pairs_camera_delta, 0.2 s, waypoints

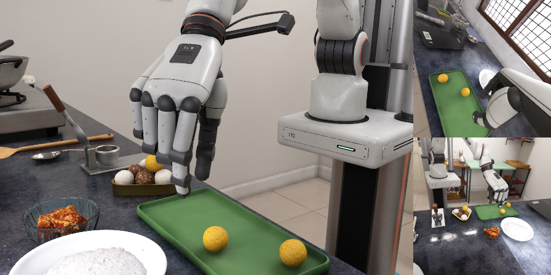R -18 53 614, -1 96 28, -38 26 -89, 23, tips 21 35 177, 21 98 178, 9 61 105, -14 57 93, -30 56 84. Camera 309, 0 -96 -28

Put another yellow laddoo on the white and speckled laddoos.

position x=+21 y=+22 z=-39 rotation rx=-0.8 ry=-1.3 rz=-0.4 grip=+1 thumb thumb_x=+0 thumb_y=+0 thumb_z=-1 index index_x=+0 index_y=+0 index_z=+0 middle middle_x=+0 middle_y=+0 middle_z=+1 ring ring_x=+0 ring_y=+0 ring_z=+0 little little_x=+0 little_y=+1 little_z=-1
